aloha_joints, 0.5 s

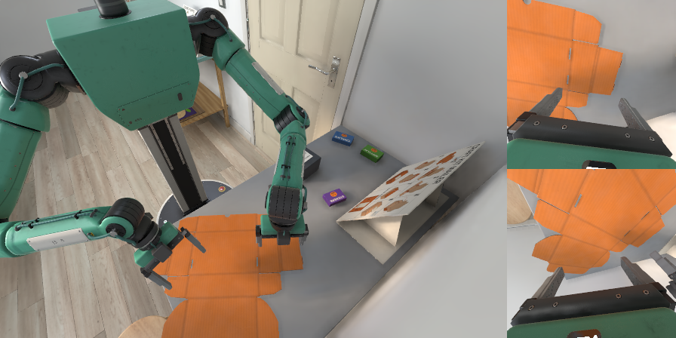R joints 39 47 -59 120 38 -70 56, 554 -163 932, 49 26 -84, -18 96 19, 110. L joints 52 18 -56 80 50 -100 13, 646 96 905, 0 -1 -100, 57 82 0, 110. Torso joints 729. Base. Camera 848 -106 1557, -56 35 -75, 58 81 -5
[0.908, 0.310, -0.971, 1.398, 0.878, -1.747, 0.225, 1.00, 0.675, 0.818, -1.023, 2.094, 0.658, -1.214, 0.978, 1.00, 0.729, 0.000, 0.000, 0.000]

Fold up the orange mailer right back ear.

[0.909, 0.310, -0.971, 1.399, 0.879, -1.749, 0.225, 1.00, 0.579, 0.742, -0.906, 2.110, 0.801, -1.612, 1.392, 1.00, 0.728, 0.000, 0.000, 0.000]
